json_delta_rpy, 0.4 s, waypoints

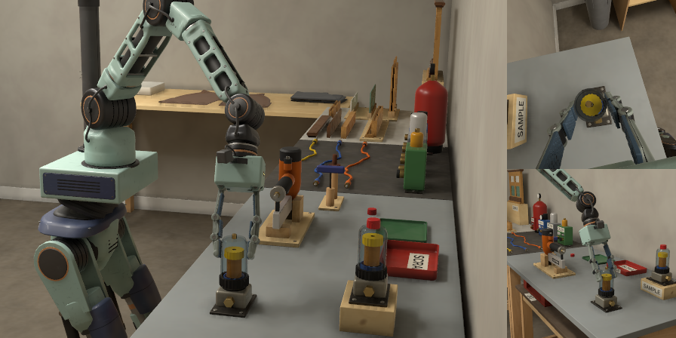R 485 -427 122, 5 -45 -89, -99 -11 0, 53. Camera 877 -1858 636, -23 94 -23, 97 24 1

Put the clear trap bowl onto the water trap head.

{"arm": {"position": {"x": 0.1, "y": 0.0, "z": -3.0}, "rotation": {"roll": 0.3, "pitch": -0.2, "yaw": -6.6}, "grip": 0.34}}
